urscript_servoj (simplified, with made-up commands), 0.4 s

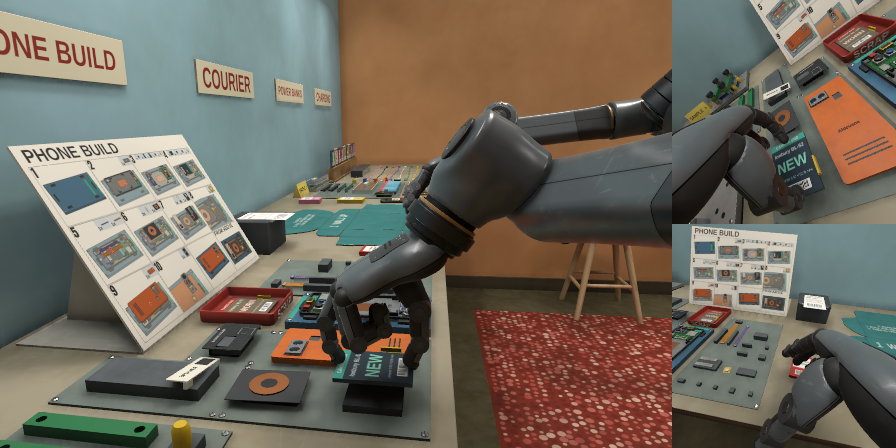R joints 131 137 -142 117 -70 43 -172, 455 -326 910, 4 52 -85, 100 -8 0, 96, tips 17 -13 122, 29 106 123, 6 107 125, -18 107 121. L joints 54 85 -66 143 42 -77 93, 488 196 849, -1 -1 -100, -97 -23 1, 37, tips 17 -11 122, 27 -85 122, 6 -45 63, -14 -42 56. Torso joints 522. Base. Camera 404 633 1083, 26 -94 -21, -97 -26 -3
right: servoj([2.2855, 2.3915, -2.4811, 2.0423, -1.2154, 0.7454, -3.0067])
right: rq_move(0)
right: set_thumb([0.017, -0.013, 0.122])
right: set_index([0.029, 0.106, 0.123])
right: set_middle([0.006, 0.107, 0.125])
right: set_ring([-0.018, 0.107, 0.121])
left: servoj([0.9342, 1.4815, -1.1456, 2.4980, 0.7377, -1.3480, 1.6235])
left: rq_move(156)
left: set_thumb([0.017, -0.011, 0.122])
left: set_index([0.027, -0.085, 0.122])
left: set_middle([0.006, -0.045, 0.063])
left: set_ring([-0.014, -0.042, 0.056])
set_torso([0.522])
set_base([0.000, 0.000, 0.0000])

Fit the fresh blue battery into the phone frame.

right: servoj([2.2849, 2.3927, -2.4833, 2.0426, -1.2156, 0.7437, -3.0089])
right: set_index([0.029, 0.106, 0.124])
left: servoj([1.0913, 1.1457, -1.2075, 2.3717, 0.7459, -1.5665, 1.7055])
left: rq_move(196)
left: set_thumb([0.018, -0.018, 0.119])
left: set_index([0.026, -0.074, 0.120])
left: set_ring([-0.013, -0.043, 0.056])
set_torso([0.523])
set_base([0.000, 0.000, -0.0001])
